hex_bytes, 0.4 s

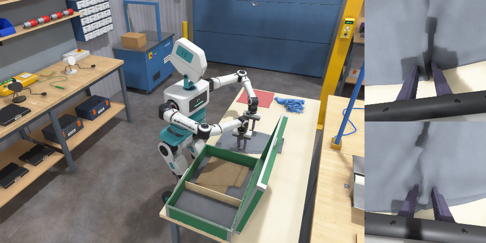R 385 1301 1530, 8 98 16, 90 -1 -44, 32. L 479 1302 1713, -6 99 -13, -89 1 45, 31. Base. Camera 1319, -2 57 82, 100 4 0

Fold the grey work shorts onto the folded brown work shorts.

7FF7FC7FF7F47F8807CC87F88007F98017FE808CA3800800800
